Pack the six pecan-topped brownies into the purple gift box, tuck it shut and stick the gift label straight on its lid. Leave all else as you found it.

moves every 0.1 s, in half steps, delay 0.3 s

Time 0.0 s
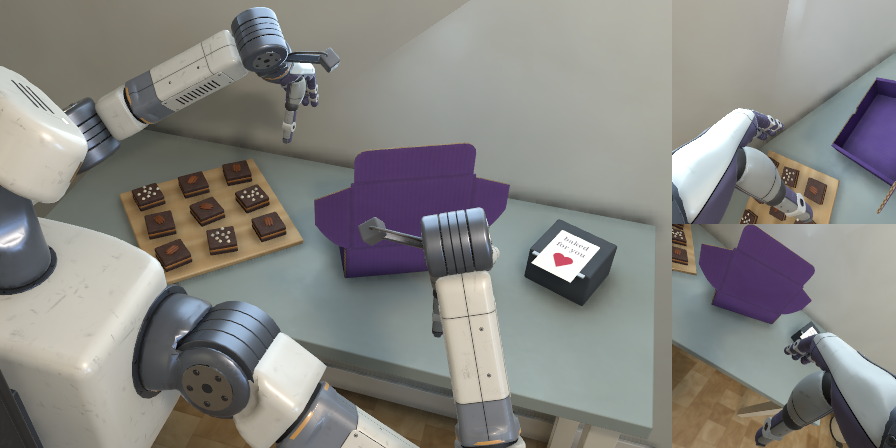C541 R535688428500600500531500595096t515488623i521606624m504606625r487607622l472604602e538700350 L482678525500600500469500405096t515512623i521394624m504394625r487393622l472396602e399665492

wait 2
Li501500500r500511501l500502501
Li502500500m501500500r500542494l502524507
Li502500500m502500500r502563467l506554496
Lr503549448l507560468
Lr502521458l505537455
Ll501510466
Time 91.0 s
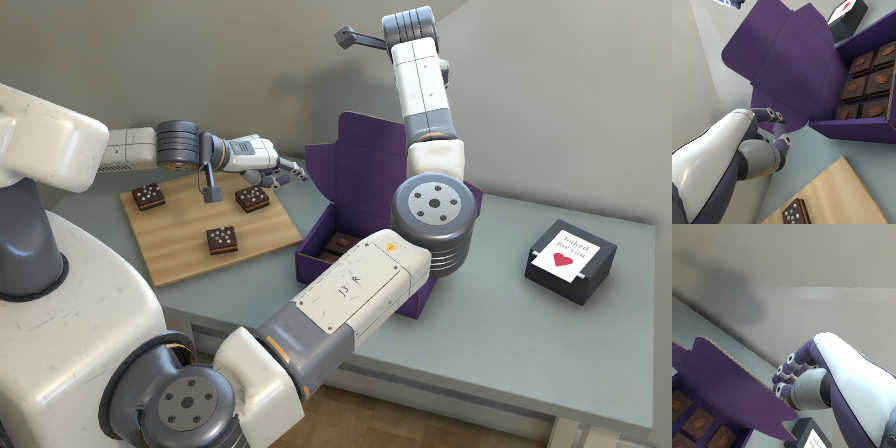C541 R528672521501600503528497596000t515542624i521553626m504552625r487551621l472553609e525645416 L464717528519593533412531464000t533422594i529390621m505460564r490462559l478462554e351689506

L554488552487468489500
L528496520495486496500
hold
hold
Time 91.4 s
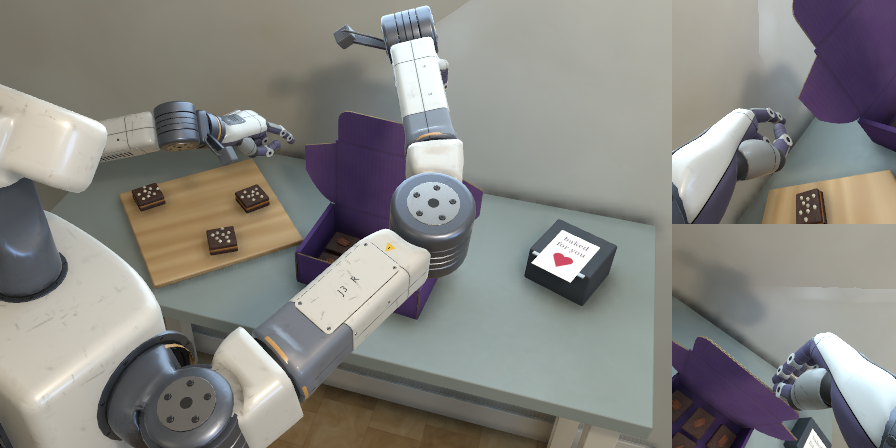C541 R528672521501600503528497596000t515542624i521553626m504552625r487551621l472553609e525645416 L464712544522594527434535433000t533422594i529390621m505460564r490462559l478462554e355691507

hold
hold
hold
L501500502
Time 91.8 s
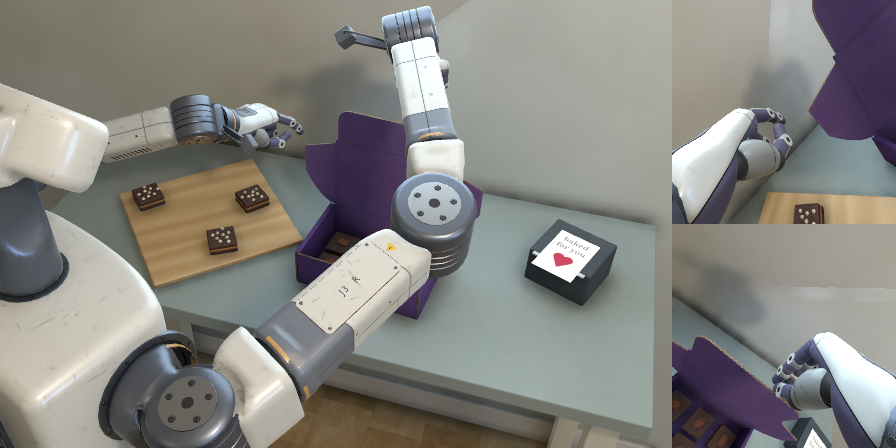C541 R528672521501600503528497596000t515542624i521553626m504552625r487551621l472553609e525645416 L467712547522594526439535428000t533422594i529390621m505460564r490462559l478462554e360692508

hold
hold
hold
R501520497t501505499m500499500
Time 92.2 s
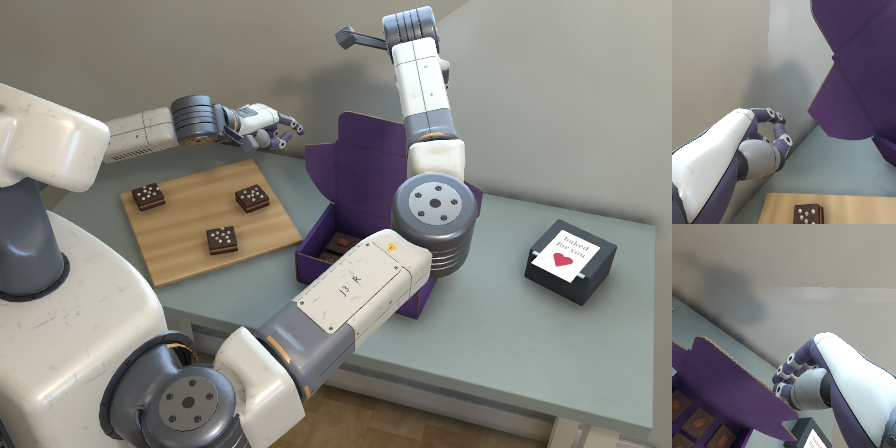C541 R528672521501600503528497596000t515542624i521553626m504552625r487551621l472553609e525645416 L467712547522594526439534429000t533422594i529390621m505460564r490462559l478462554e360692508

R500538496
R498542492503500498500
R496528486506500499500
R490520471512500497500
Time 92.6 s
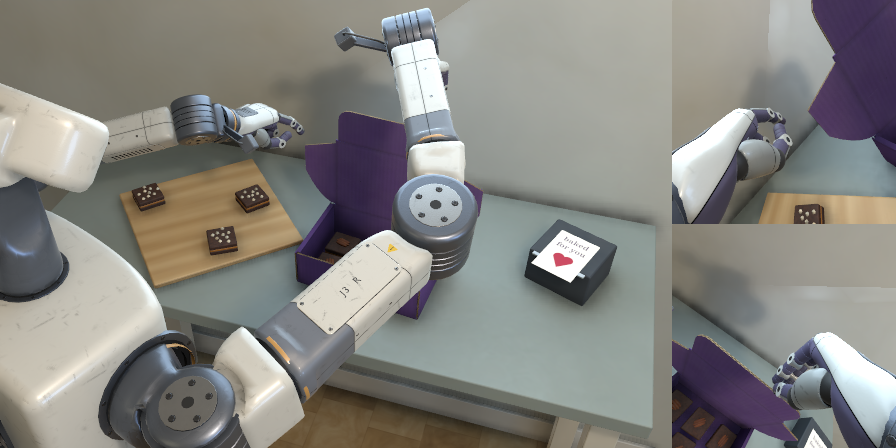C541 R528674521501600503528497596000t515543624i521553626m504552625r487551621l472553609e526646416 L467712547522594526439535429000t533422594i529390621m505460564r490462559l478462554e360692508

R484526456518500494500t501508497i500495498m500500501r500496500l500496500
R477534446524500493500e557522420
R477544442528500493500 Le499494503
R477556442529500494500
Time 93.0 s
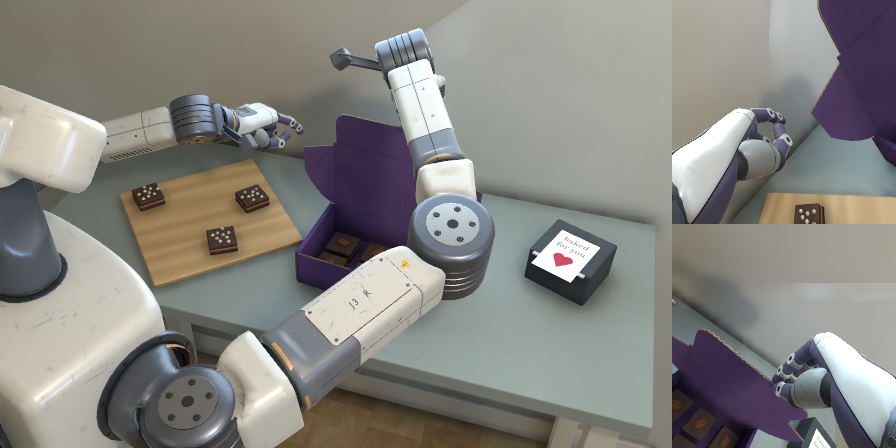C541 R526677517503599510528490595000t515543625i521553626m505549623r487550621l472553609e530649411 L467712547522594526439535429000t533422594i529390621m505460564r490462559l478462554e360692508

R478566448528500493500
R484578456528500493500 L505506504
R486582464528500493500
R488574472529500494500
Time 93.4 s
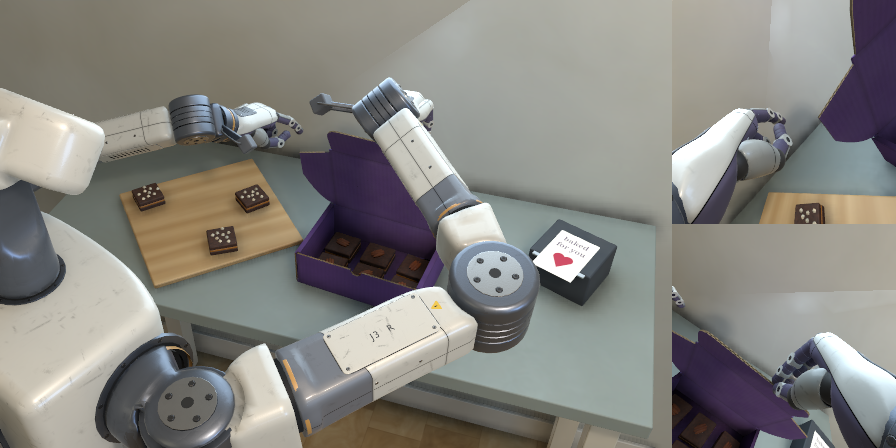C541 R522680506509595530527469591000t515543624i522552626m505548622r487547621l472549609e541653395 L467711547523594527439535429000t533422594i529390621m505460564r490462559l478462554e360691508

R492564479525500495500t501508497i499495498r500504500l500504500
R496562489523500496500t501509497i499494498
R500560500520500495500t500508497i499495498r500499500l500499500e496562481
R504558511519500496500t501508497i499494498r500501500l500501500
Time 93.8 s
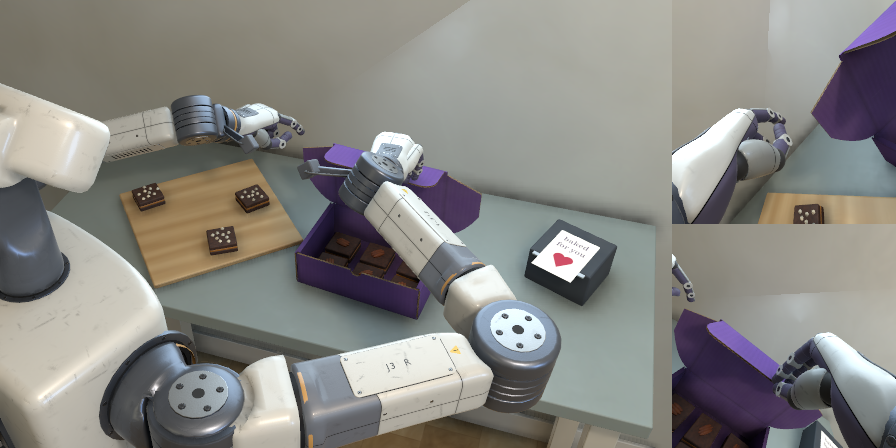C541 R519693500514587547525451584000t515543624i522553626m504549624r487547621l472549609e545666384 L467712547522594526439534429000t533422594i529390621m505460564r490462559l478462554e360692508

R508552518518500494500t501510497
R510544522518500494500t501511496i499493497m500499499
R509530520513500495500t500504499i500496499m500501500
R504498507500500500500
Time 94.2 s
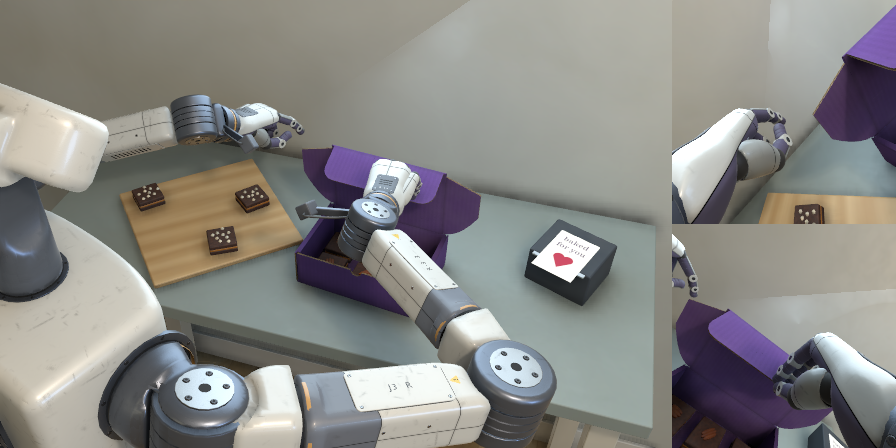C541 R519703501517580558523439576000t515544624i521553626m504550625r487549621l472551609e545678380 L467712547522594526439535429000t533422594i529390621m505460564r490462559l478462554e360691508

R498462492486500504500t500503499i500496499
R496414489475500508500e519398512
R501392490470500508500
R533414478474498506500
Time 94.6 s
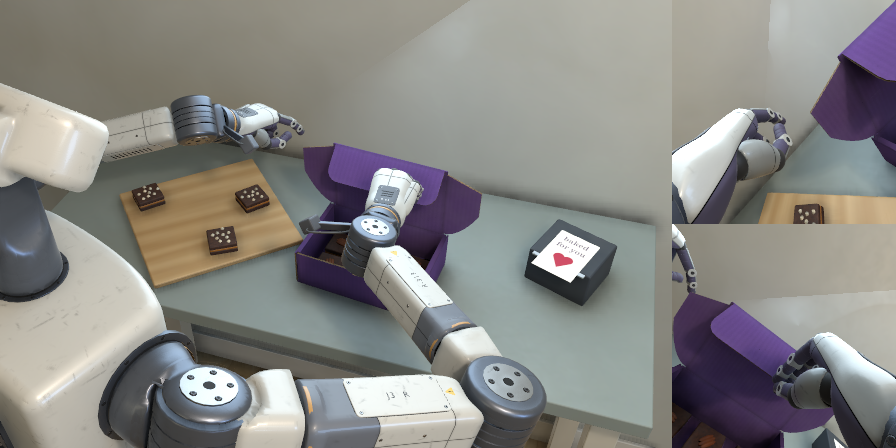C541 R520706503518576562522435573000t515544624i521553626m504551625r487550621l472553609e543685380 L467712547522594526439534429000t533422594i529390621m505460564r490462559l478462554e360691508

R566466459481494504500
R592516451489494504500
R595540456490492503500e513490432
R591554474490492503500
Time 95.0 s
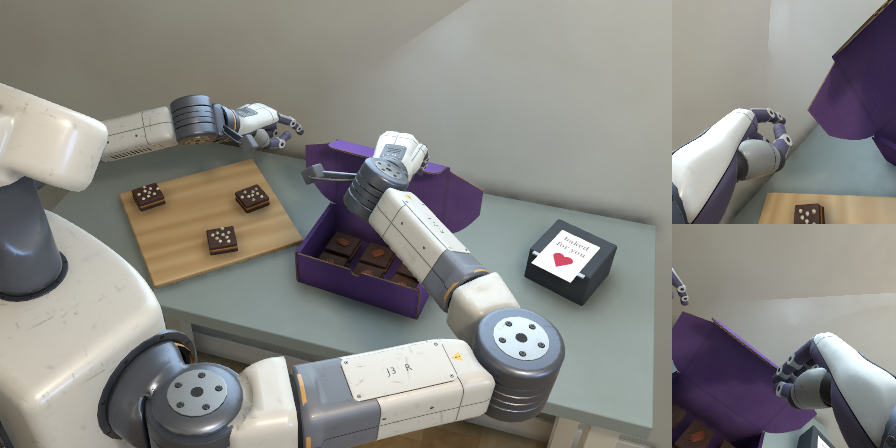C541 R523690499515587548524450583000t515543624i521553626m504551625r487550621l472553609e546666381 L467712547522594526439535429000t533422594i529390621m505460564r490462559l478462554e360691508

R591554493492494502500
R593554508492494502500
R600552515491494501500m500499500
R604546520489492502500
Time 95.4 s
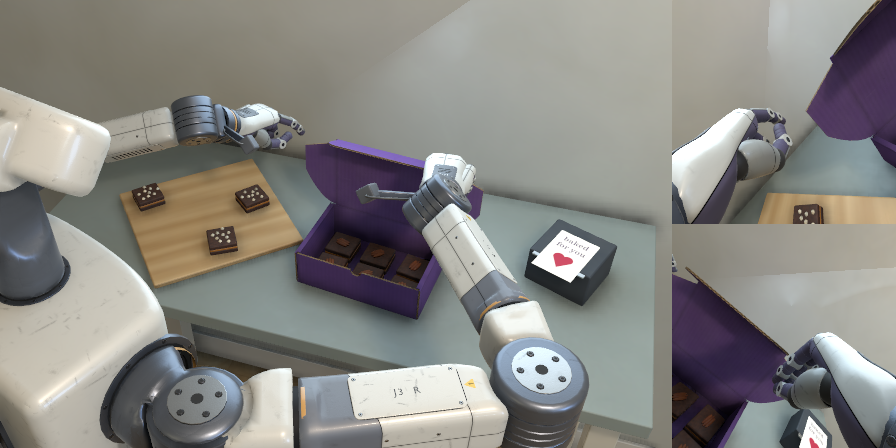C541 R540697492510590543520456587000t515543624i521553626m504551625r487550621l472553609e549663369 L467712547522594526439535429000t533422594i529390621m505460564r490462559l478462554e360692508

R602540523491492501500i500497499
R604534527491494501500
R595532527491494501500
R565522520
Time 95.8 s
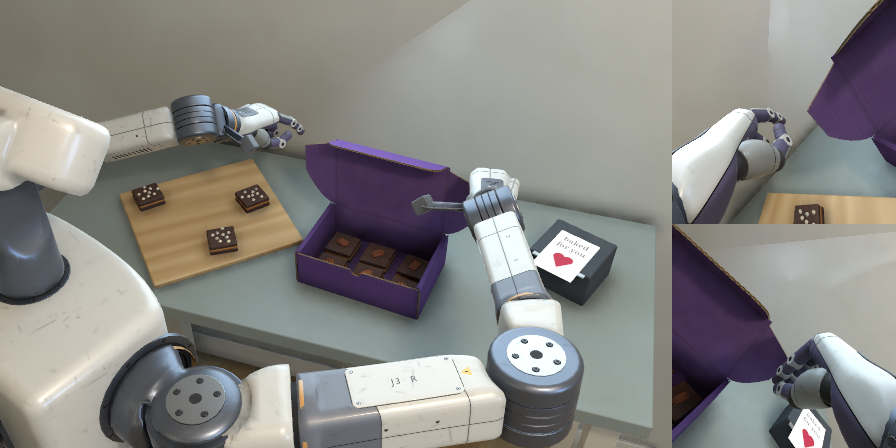C541 R559707494507592538517462591000t515543624i521553626m504551625r487550621l472553609e548662371 L467712547522594527439535429000t533422594i529390621m505460564r490462559l478462554e360692508

hold
R504500500
hold
hold
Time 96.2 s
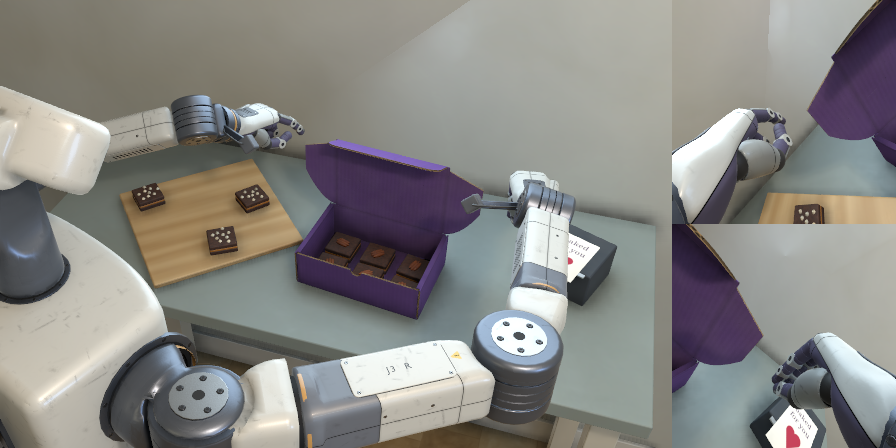C541 R574712499505594533514466593000t515543624i522553626m504551625r487550621l472553609e546667382 L467712547522594526439534429000t533422594i529390621m505460564r490462559l478462554e360692508

hold
hold
hold
hold
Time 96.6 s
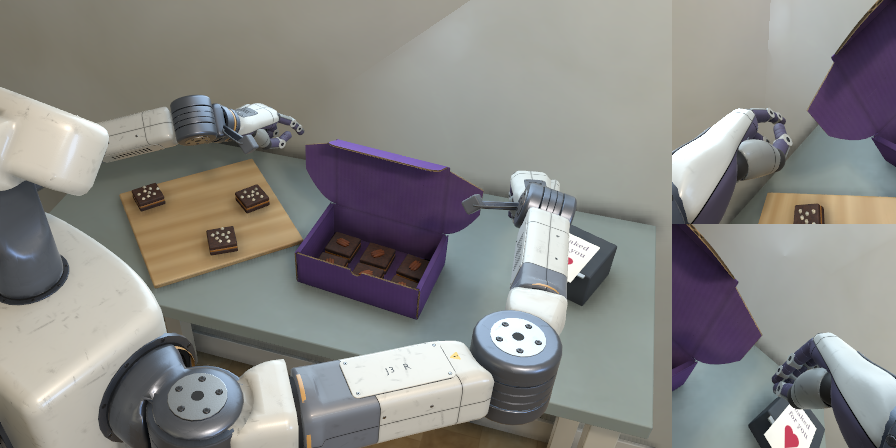C541 R574712498505594534514466593000t515543624i522553626m504551625r487550621l472553609e546667382 L467712547522594526439535429000t533422594i529390621m505460564r490462559l478462554e360692508

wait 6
Rt500503498i499498499
Rt508505498i501510502m499504502r500501501
Rt531517491i504542501m499526508r498515505l498504501
Rt544530479i506572486m499566502r496546504l490522501
Rt536540466i504574470m500581486r496570491l487545494
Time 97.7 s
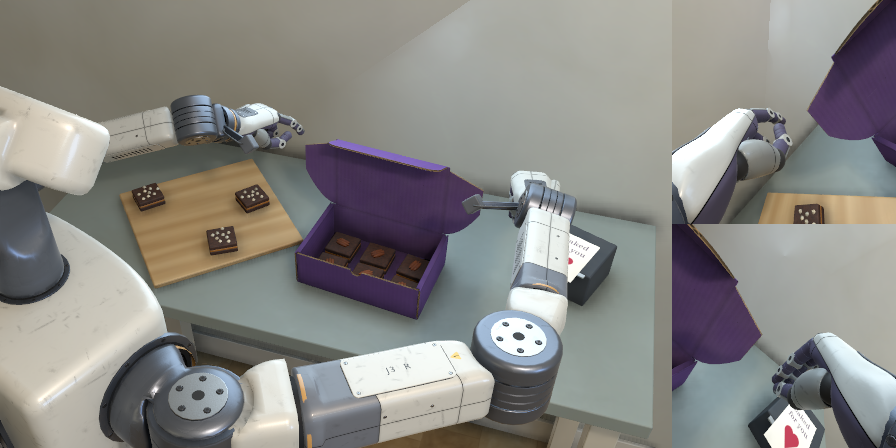C541 R575712498505594534514466593000t515543624i521554626m504551625r487551621l472553609e546667382 L467712547522594526439535429000t533422594i529390621m505460564r490462559l478462554e360692508

Rt511543460m501568471r498569477l488556481
Rt495532470m501534478r499546474l495543478
Rt497515483m501514488l499519487
Rt498502498i500499500m501497502r500504495l501505496
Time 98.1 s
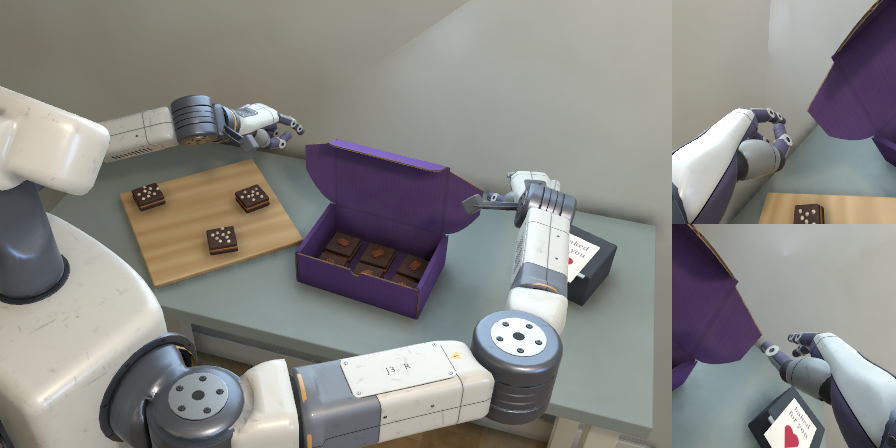C541 R575712498505594534514466593036t564580597i527633609m503628623r483611622l460587608e546667382 L467712547522594526439535429000t533422594i529390621m505460564r490462559l478462554e360692508

Rt498493509i501492507m500458520r501479514l502493505
Rt490485516i502484513m501407505r505425516l507463515
Rt481481516i502477515m501402458r507401477l516427495
Rt478484510m501441441r506427443l517432461
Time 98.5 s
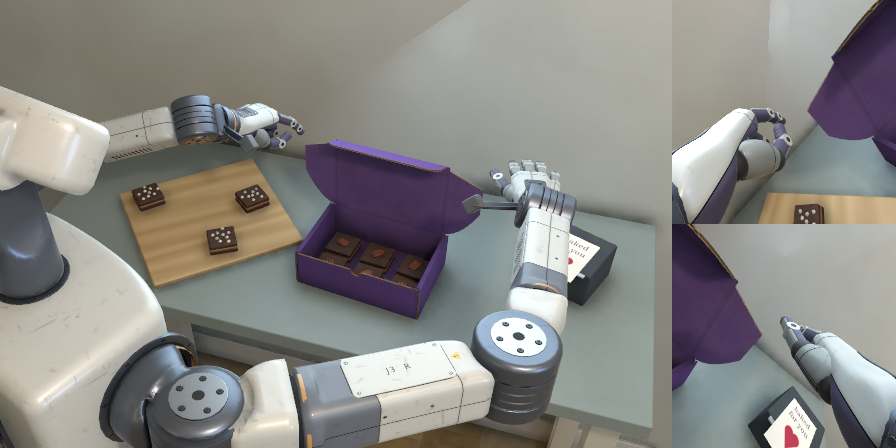C541 R574712498505594534514466593026t559601576i527638603m504645610r482640602l458617591e546667382 L467712547522594526439535429000t533422594i529390621m505460564r490462559l478462554e360692508

Rl505462454
Rt494497500i500498500l506494469
Rt499498501i500499500m500501494r500500494
Rt500498501i501502499r500501496l501501496
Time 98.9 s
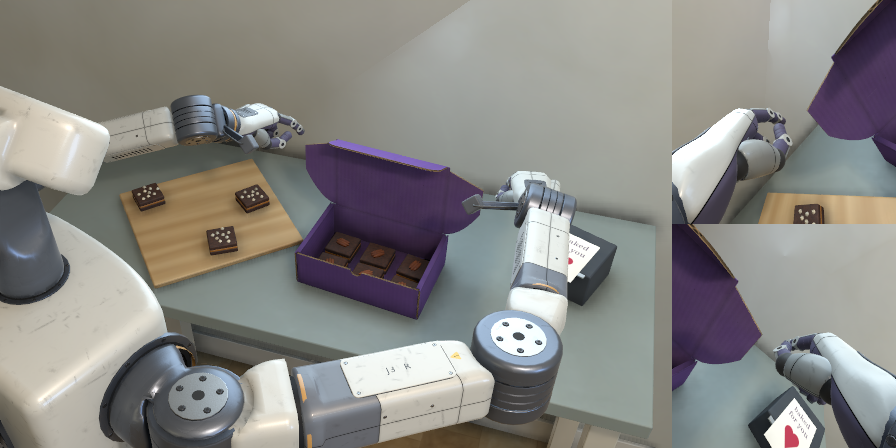C541 R574712498505594534514466593000t536581594i529611622m505539573r490537573l473537574e546667382 L467712547522594526439535429000t533422594i529390621m505460564r490462559l478462554e360692508

Rt500498500e499510498
Re498526501
Rt499500500r500500499e497540502
Ri500503498e495546503
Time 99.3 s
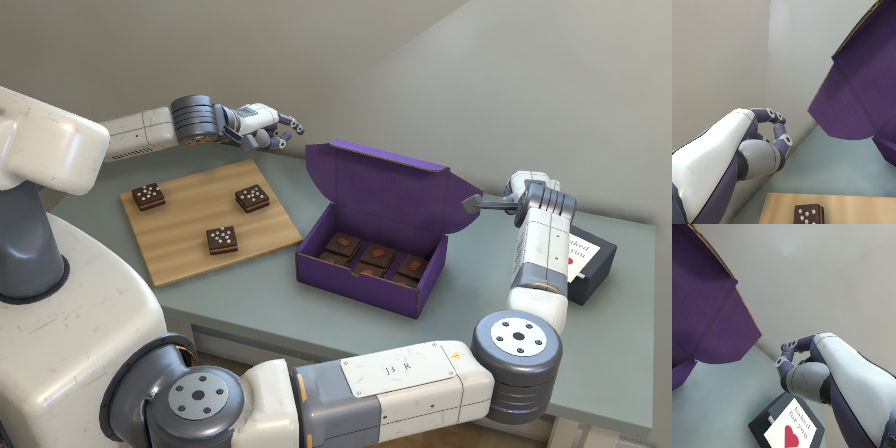C541 R574712498505594534514466593000t533578595i528607624m506541564r490537560l478537555e546667382 L467712547522594526439535429000t533422594i529390621m505460564r490462559l478462554e360692508

Ri500503498e493546504
R499500503e490542503
Re490540506
Re488542507
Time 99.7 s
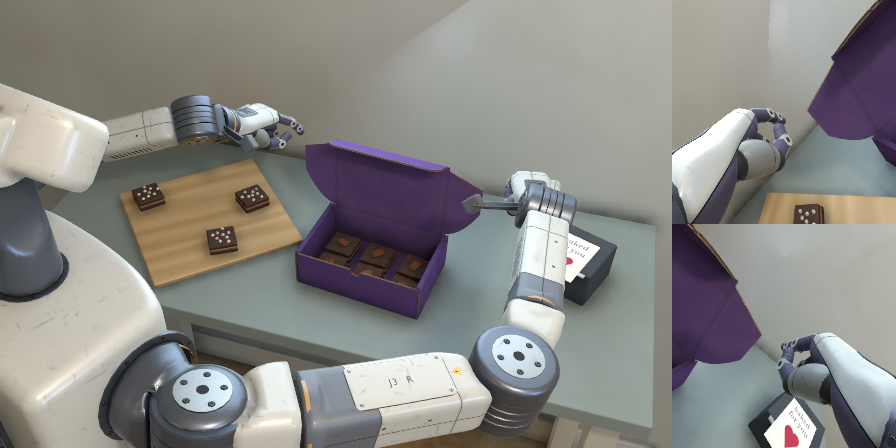C541 R575712498505594534514466593000t532578595i529607624m506541564r490537559l478537555e545673382 L467712547522594526439534429000t533422594i529390621m505460564r490462559l478462554e360691508

Re486544508
Re486536508
hold
hold
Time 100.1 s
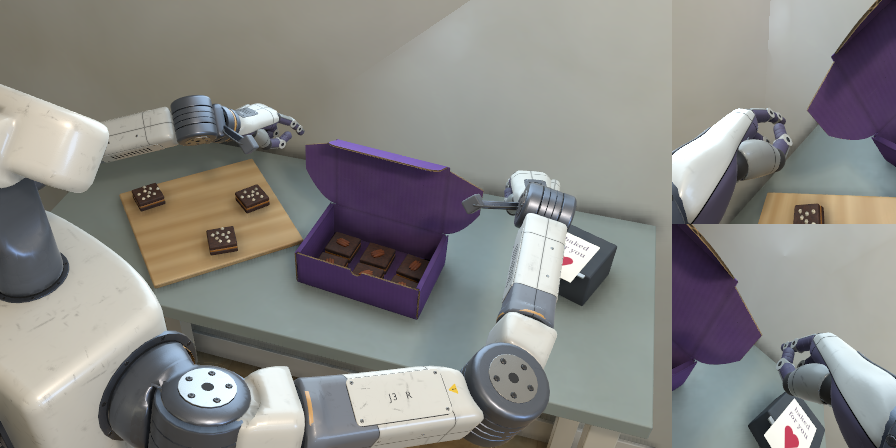C541 R575712499505594534514466593000t532578595i528607624m506541564r490537559l478537555e543681383 L467712547522594526439535429000t533422594i529390621m505460564r490462559l478462554e360692508

hold
R491510517 L517510506
R485520534501500502500 L536522514
R479530547 L550530517
R480530544 L550528517
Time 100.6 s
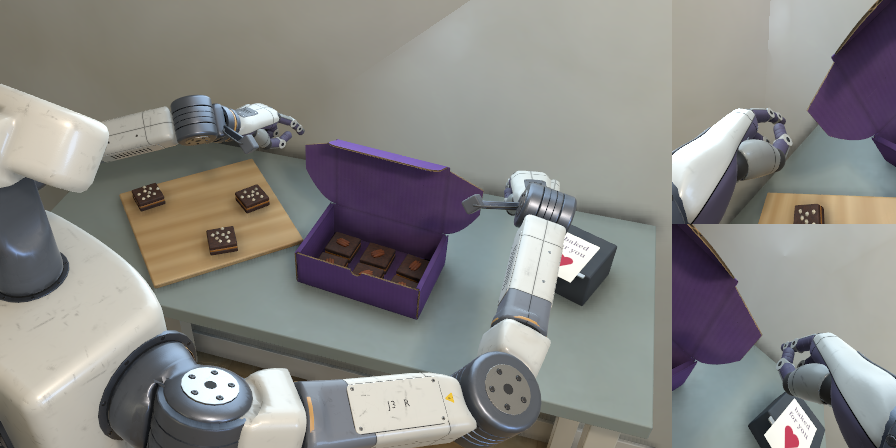C541 R574712499505594534514466593000t532578595i528606624m506541564r490537559l478537555e542686384 L467712547522594526439535429000t533422594i529390621m505460564r490462559l478462554e360691508

R472518528500502500500 L539518500500498500500
R467506508500504500500 L528506481500496500500
R467498487502506499500 L513498467500494500500
R472498477502506499500 L501498462500494500500
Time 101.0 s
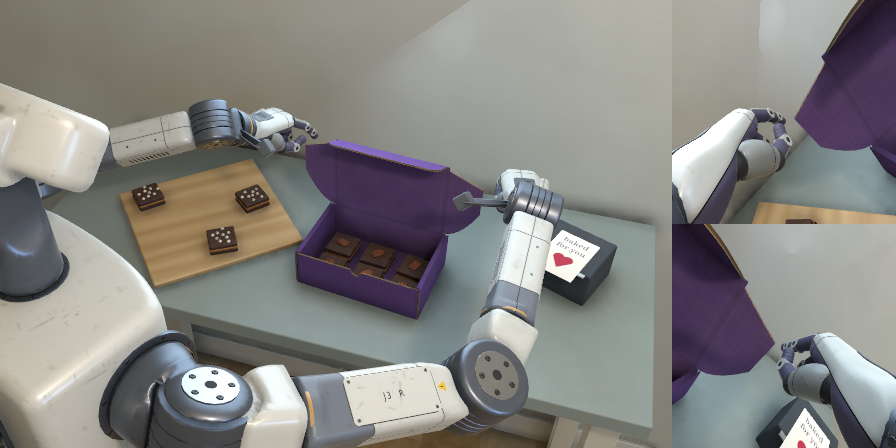C541 R571717506504594534514466593000t532578595i528606624m506541564r490537559l478537555e539687391 L475717550522594526439534429000t533422594i529390621m505460564r490462559l478462554e368694508

R476500470500506500500 L494500462500494500500
R472500472500506500500t501500500 L494500459500494500500
R465498472500506500500 L500500456500492500500
R460498475500508500500t502500499 L506498455500492500500
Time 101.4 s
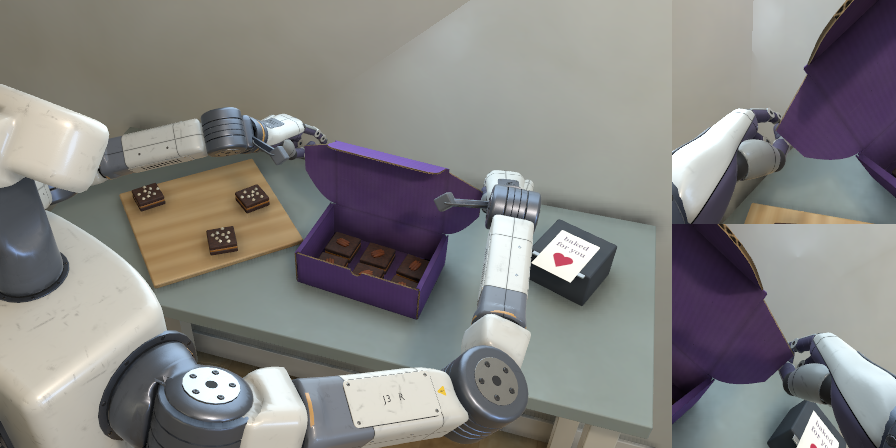C541 R566717505506594534517465592000t532578595i528606624m506541564r490537559l478537555e540689387 L478717545521594527441534427000t533422594i529390621m505460564r490462559l478462554e372696508

R459496489 L518496459500494500500
R464494505500504500500 L528494472500496500500t503499500e533500501
R469496514498504501500t502501499 L532496483
R471496517498504501500 L531496489501496502500t502499499
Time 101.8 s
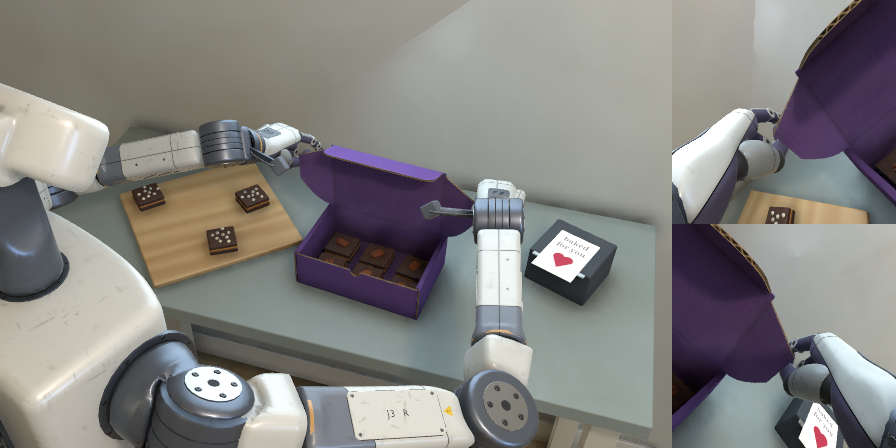C541 R561717499508594534522465591000t531578595i528606624m506541564r490537559l478537555e541691380 L477717538520594528445534424000t531422595i529390621m505460564r490462559l478462554e372699507

R471494517500504500500 L531494489501496502500
R471492515500504500500 L530492487500496500500
R471492515500504500500 L530492487500496500500
R473494514e496498514 L526494489
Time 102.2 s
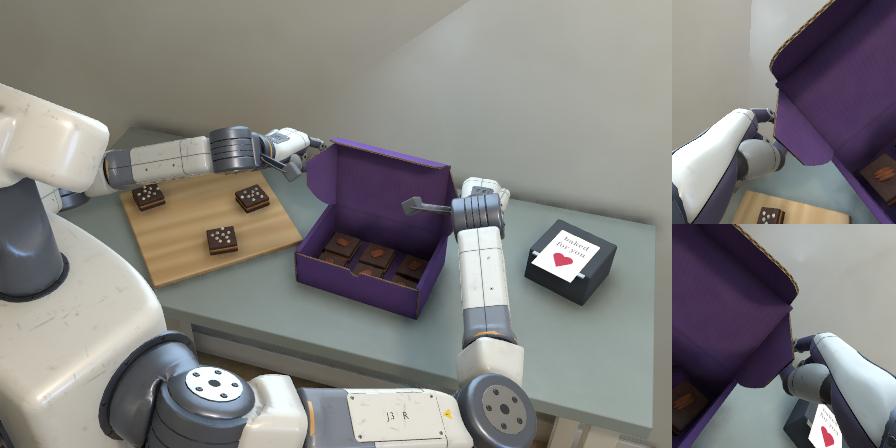C541 R555716500508594533524466591000t533578594i528606624m506541564r490537559l478537555e540692381 L482717534520594528447534422000t533422595i529390621m505460564r490462559l478462554e378699507

R476498507502500499500e499500505 L519500489
R482504497503498498500e502502492 L508504486503502498500
R480508482507494496500t501500499e503512473 L497508472507506496500
R477512469510492497500 L488512460509508495500
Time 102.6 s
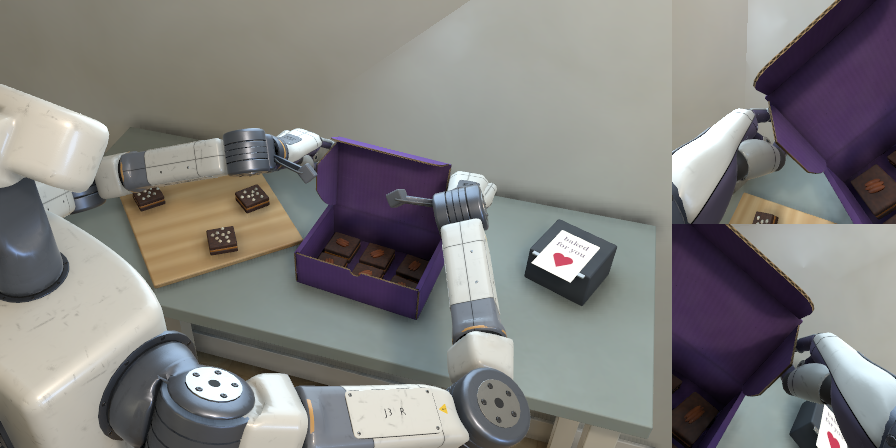C541 R550715503509594533527466590000t533578594i528606624m506541564r490537559l478537555e539693383 L487715532519594529449534421000t533422595i529390621m505460564r490462559l478462554e384699506

R475516461511492496500t502499500i500503498 L484516454510508494500t502501500
R476522459514492496500t503499501i501503498 L484520454512508493500
R477526460513492495500i501504497 L485524455512508493500t503502502
R476528463514492496500i501504497 L486528457512508493500
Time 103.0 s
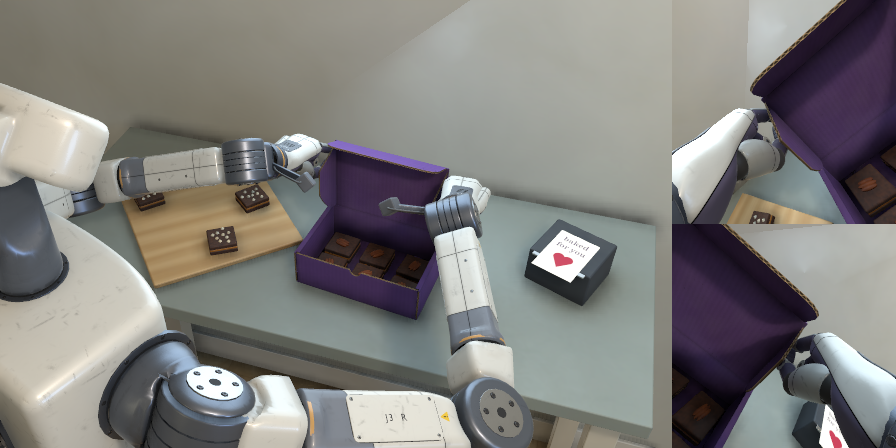C541 R547716500510592537525462589000t531579593i528607624m506541564r490537559l478537555e540694379 L486716528522592532449538423000t532421593i529390621m505460564r490462559l478462554e383701505

R478530467511488496500t503499502i501505496 L488530460512514493500
R479534468510480497500 L488534463511520496500t503502503e458508495
R484534472505470497500t503498502i501504496 L487532470506528499500
R487530478502464499500t503498503i501503496 L489530477501534502500t504503504
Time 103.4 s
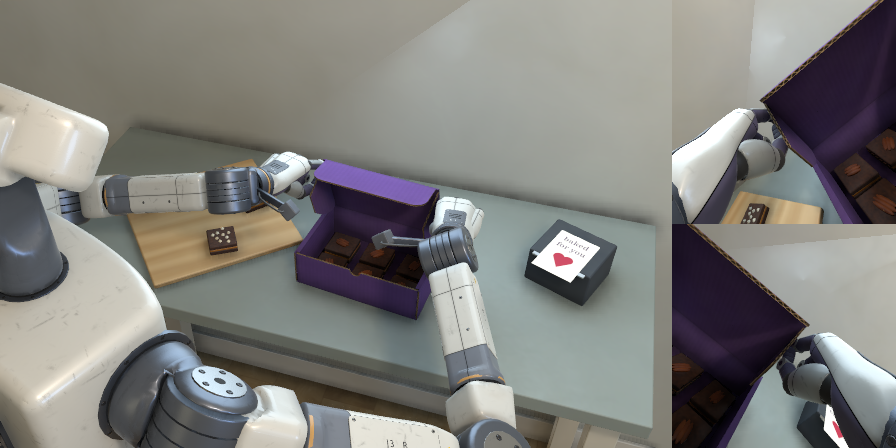C541 R544720493510588546521453586000t532579593i528607624m506541564r490537559l478537555e540700368 L483720521528588538449547428000t532421592i529390621m505460564r490462559l478462554e377706503

R495516484496464498500i501502498 L488518484498536504500
R501504486492468498500t503499502i501500500 L489508486495536508500
R509500488486470496500i501503499 L490502492494534513500t503503503
R515506494482468497500i500499500e507476524 L490508499491536517500
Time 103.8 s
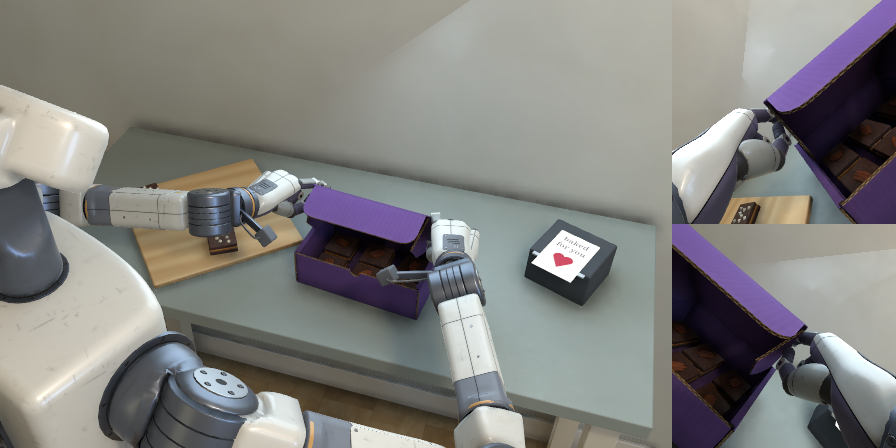C541 R541726487503586551507449585000t533578594i529612619m506541564r490537559l478537555e542697360 L480725516536585537441552438000t532421593i529390621m505460564r490462559l478462554e367706502

R515514498479464496500t501501499 L491516505489536520500t502502503
R512518500479464496500t500501498i500497502 L492520510489536520500
R510520501478466494500i500496503 L492520510489532520500t498499499
R507516500477472493500t499502497i500495503 L492518507490526522500t497498498i501505502
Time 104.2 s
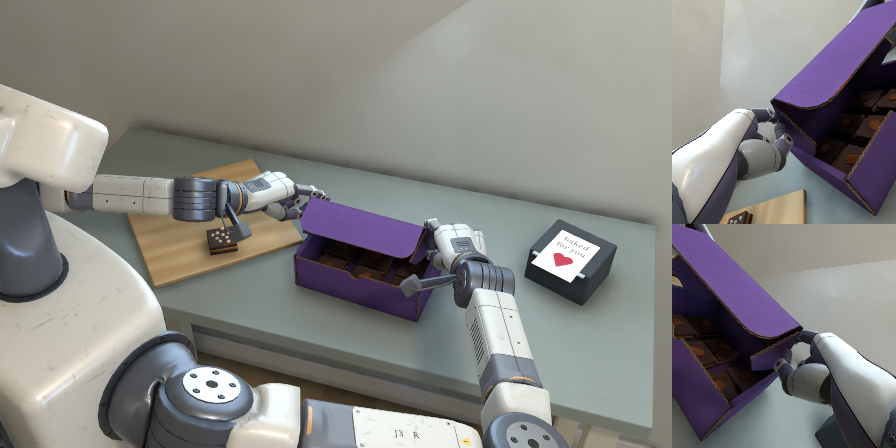C541 R542727485495589544489455589000t535576597i530615617m506541564r490537559l478537555e546685361 L478727514538589525425545451000t534423595i528389621m505460564r490462559l478462554e359699505

R505506501477480493500t499503497i500495503 L494508506492518521500
R508492505483490494500i500496502 L499490510493510516500i500506502
R511480510t499501499i500495503 L501478513496504509500t500499499i500506502e512468512
R512476512496500498500t499500500i500495503 L502474515
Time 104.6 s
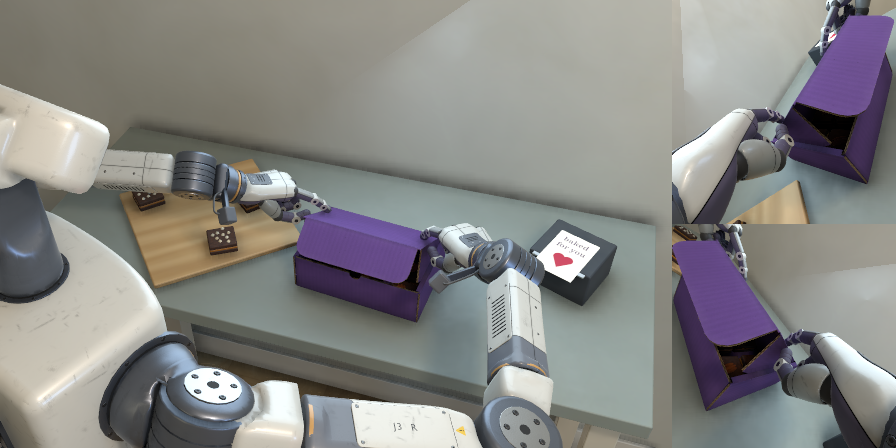C541 R544730484489595531468467589000t534576596i529614618m506541564r490537559l478537555e545687369 L477730515530595512412532466000t534423596i529387620m505460564r490462559l478462554e358690508

R512478509t499499501i499494503 L501478513i500503501
R510482506499502498500 L499482510500498500500i499500500
R515484503500504500500i500497501 L494484513500496500500i499498500
R523484500i500497501 L485482518i500497499
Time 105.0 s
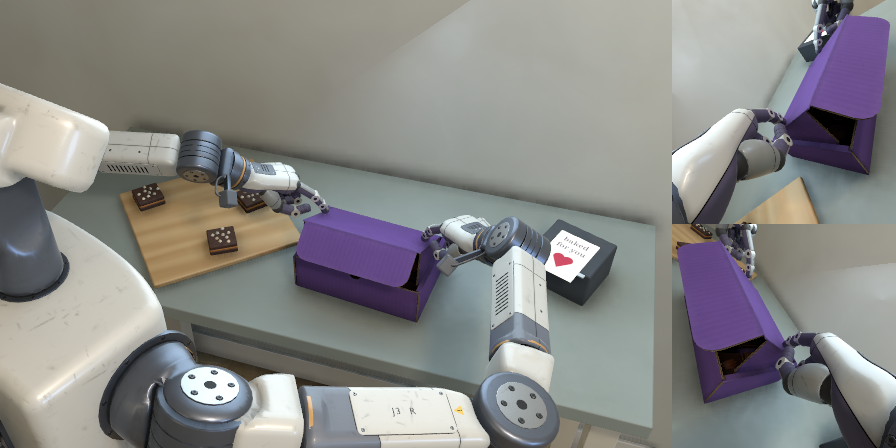C541 R545727485490597523463475590000t533579594i529610621m506541564r490537559l478537555e545684374 L476727517523597508408525469000t533422595i529392622m505460564r490462559l478462554e360684511

R527486498 L481486518
R518492499i500501499 L487490513
Ri500504498
hold
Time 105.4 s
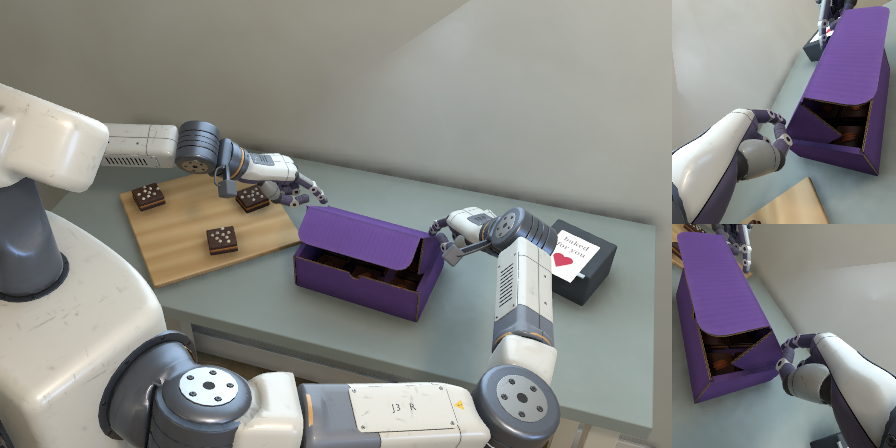C541 R548724486491597523465475590000t533578594i529606623m506541564r490537559l478537555e545682375 L475724520523597508409524467000t533422595i529391622m505460564r490462559l478462554e359682511

Ri500503499
hold
hold
R499498498i501502499 L498500501
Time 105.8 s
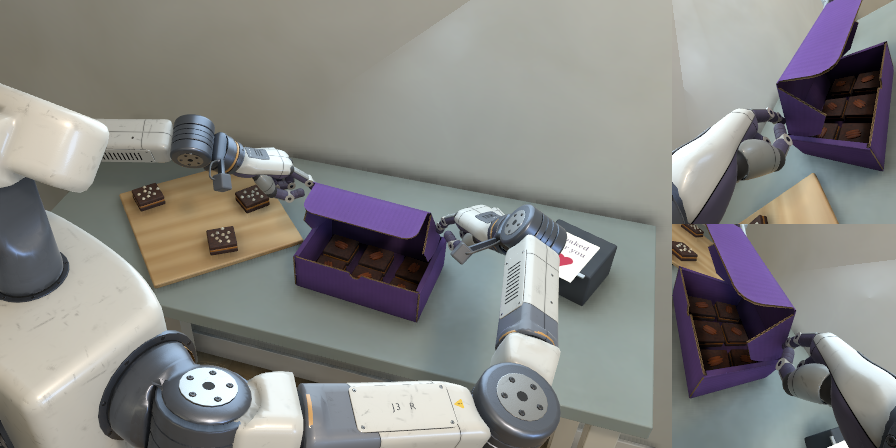C541 R551723486491597523465475590000t533578594i528608622m506541564r490537559l478537555e545682375 L473723521523597508409524467000t533422595i529390621m505460564r490462559l478462554e357681511

L496500500
R499496498
hold
Ri501502500
hold
R502498499 L498498501
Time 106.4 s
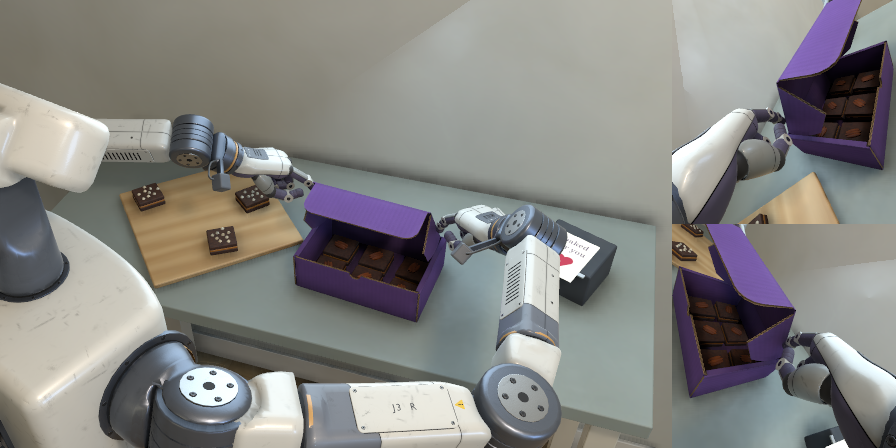C541 R551722485491597523465475590000t533578594i529609621m506541564r490537559l478537555e545682375 L473723521523597508409524467000t533422595i529390621m505460564r490462559l478462554e356681510

R524482493499500498500i501503499 L479480515
R548464488i501502499 L458460527
R547464489i500500499 L460462526
R522482494i499498500
hold
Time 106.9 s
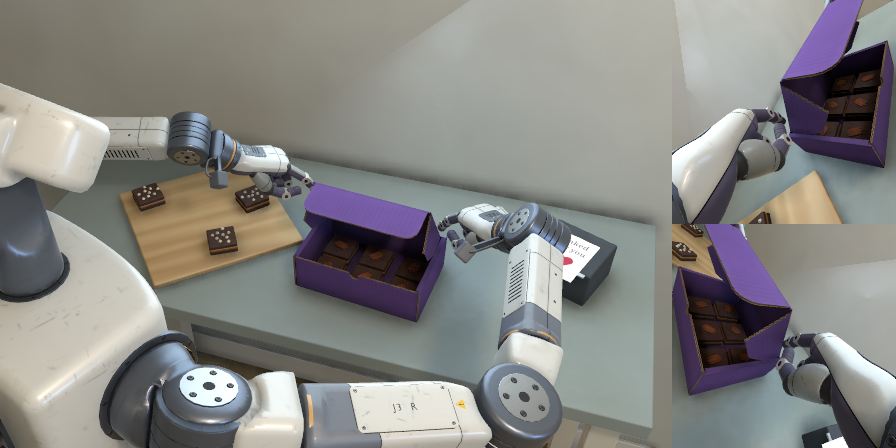C541 R553720485491597523465476590000t533578594i529612621m506541564r490537559l478537555e545681375 L471721523523597508409524467000t533422595i529390621m505460564r490462559l478462554e355680510

hold
L501500502
hold
hold
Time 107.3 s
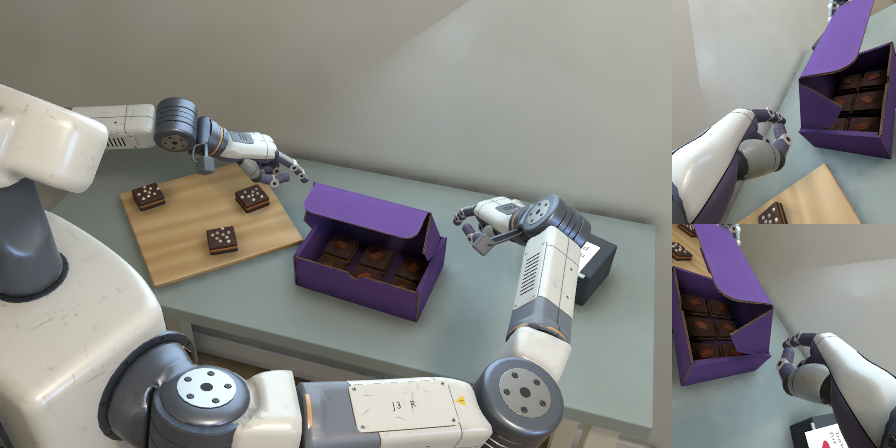C541 R558717483491597523465476590000t533578594i529610621m506541564r490537559l478537555e546679376 L467717525523597508409524467000t533422595i529390621m505460564r490462559l478462554e351677510

hold
hold
R502502499
hold
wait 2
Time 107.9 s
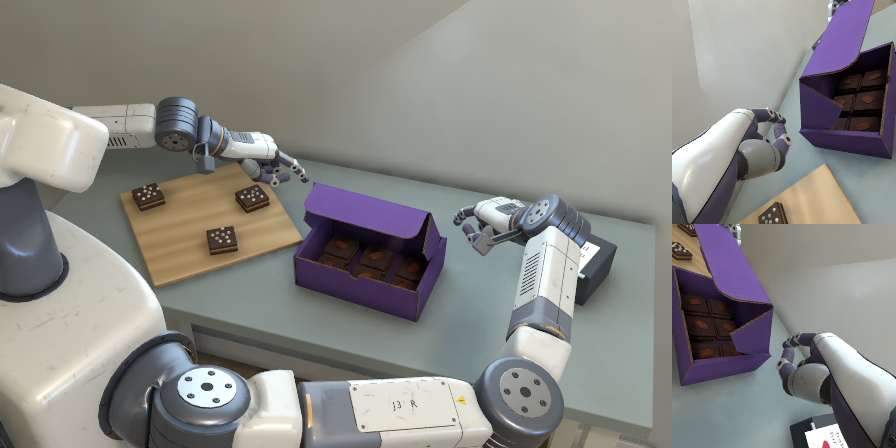C541 R558717483491597522465476590000t533578594i529610621m506541564r490537559l478537555e546679376 L467717525523597508409524467000t533422595i529390621m505460564r490462559l478462554e351677510

R501500502t500499501
Rt499487514i499499501m500498510e502492503
Rt495462528i497495503m499507537r500500501l500500501
Rt490435529i496496503m500536555r500502505l500501502
Rt486434516i496497502m504558546r500501505l501501502
Rt488454503i498496502m504552522l501500502
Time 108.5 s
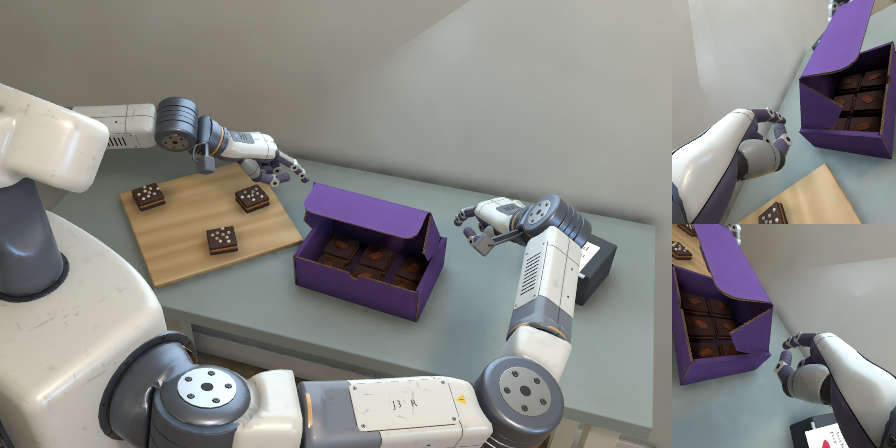C541 R558717484491597522465476590000t532570603i528610622m505538571r490537559l478537555e546679376 L467717525523597508409524467000t533422595i529390621m505460564r490462559l478462554e351677510

Rt492472496i499499500m499532504r500500502l501500502
Rt496485496m498515500r500501501
Rr500501501
Rr500501501l500501501
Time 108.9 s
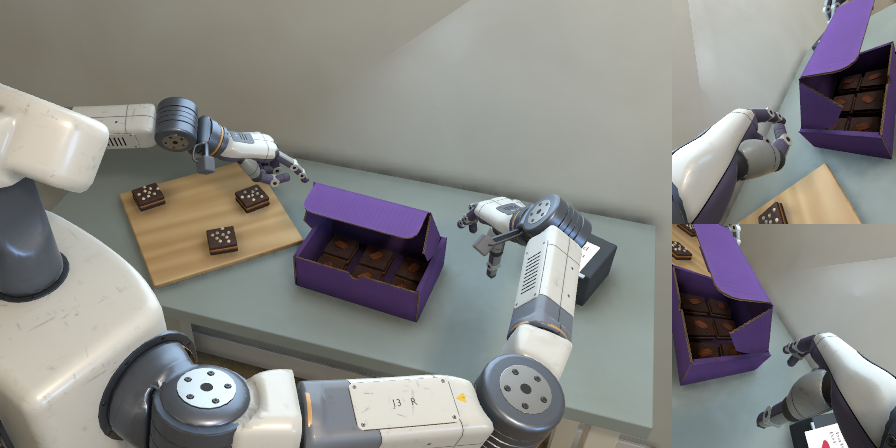C541 R558717483491597522465476590086t518499626i524605625m508596626r490538564l479538557e546678376 L467717525523597508409524467000t533422595i529390621m505460564r490462559l478462554e351677510

Rr500501501
Rr500501501l500501501
hold
hold
hold
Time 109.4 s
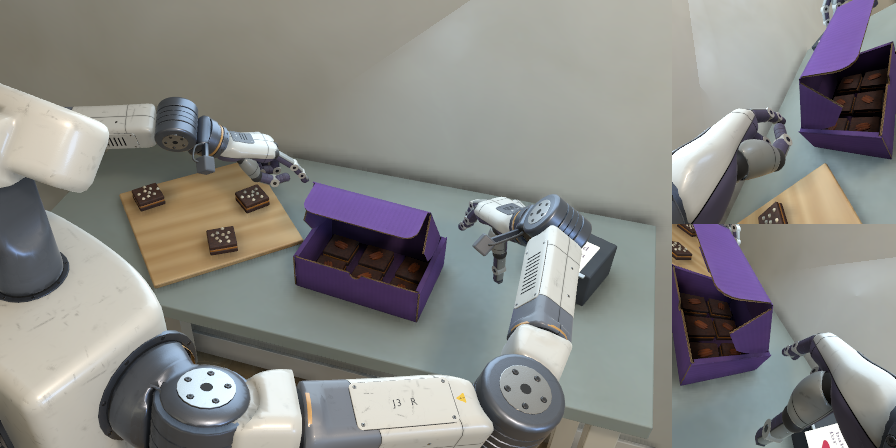C541 R558717483491597522465476590096t515488623i523602626m506606626r490540566l479539559e546678376 L467717525523597508409524467000t533422595i529390621m505460564r490462559l478462554e351677510

R497496499t500502501i500501500m500499500 L501502502500502500500
R487470505503506498500t500517502i500491500m500489500 L513506513500506500500
R472442512505512497500 L523510528500512500500
R457426521508518498500t500511500i500491499m500489499 L534516534499516498500
R447430524506518499500i500491500m500489500 L534520534501516497500
R439438527506518499500i500489500m500488500 L535524528501516497500
R436442526508518498500t500502498i500489500m500488500e505460497 L537524527501516497500
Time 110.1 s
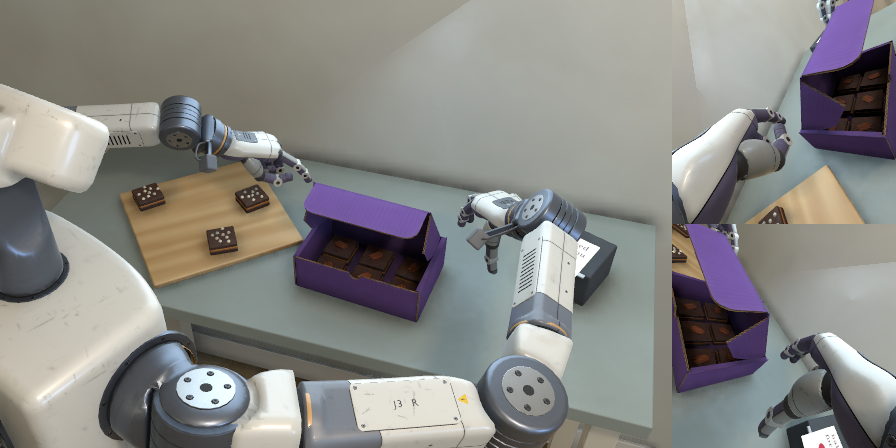C541 R556712484493597524468475591081t515500625i523593626m506597626r490540566l479539560e547677374 L469718527523597507407524471000t533422595i529390621m505460564r490462559l478462554e353677510

R432446526509520499500t500510500i500490500m500488500 L538526524501516497500
R430448527509518499500t500512500i500495500m500495500 L537526523501516497500e542510505
R426454528506518499500t500511500i500495500m500495500 L536528521501516497500
R424456529506518499500t500501500m500498500 L538528522501516497500
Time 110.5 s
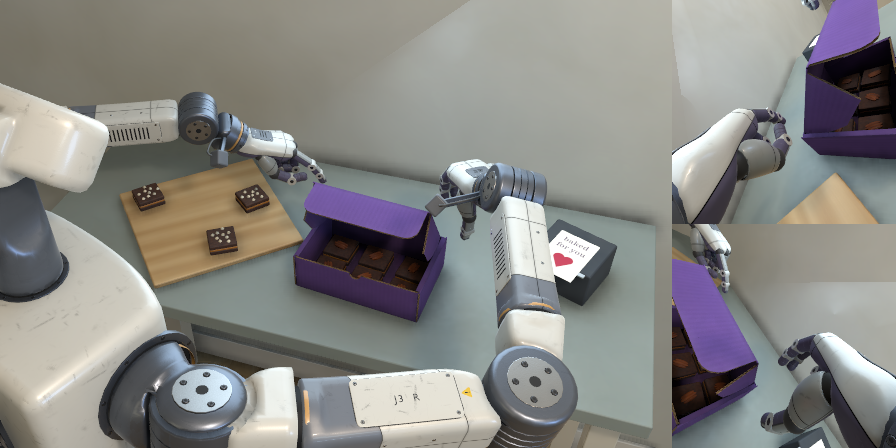C541 R545700489498596529478471593063t515504624i523581626m506583625r490540566l479539560e548670373 L476722533525597505405526481000t533422595i529390621m505460564r490462559l478462554e360679512

R422462530506520499500t501509499i500492499m500492499r500500498l500500499 L537530520501516497500
R420464529509518499500t500504500i500499500m501498500r499500500l501500500 L537532520501516497500
R419472527508518498500i500499500m500499500r500500501 L536532518501516497500
R416476526508518498500i500503500m500502500r500500501l500500501 L536532518502516499500
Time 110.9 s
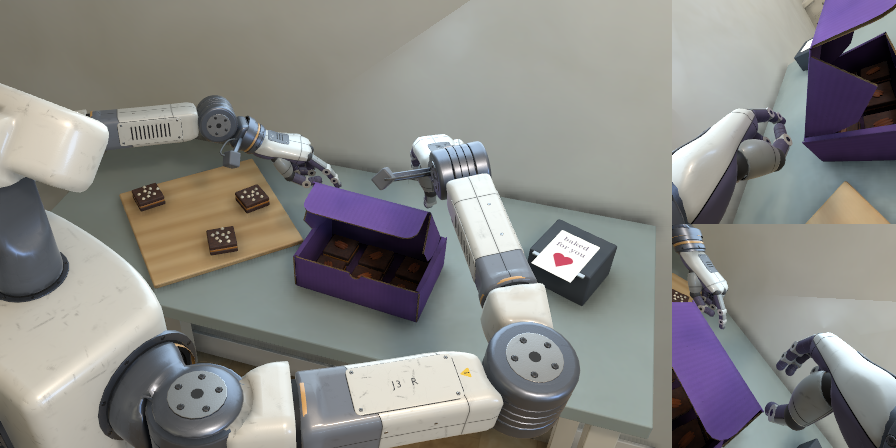C541 R532691495503594533490467594043t515516625i523574626m506575625r490540566l479539560e548663376 L483727537527596502404527491000t533422595i529390621m505460564r490462559l478462554e369682512

R415484525506520499500e482496560 L537534515502516499500
R409492523507520500500e478498564 L536536514501516497500
R410506521506518499500 L533540508499516498500
R412520517508518498500 L529542506501516497500
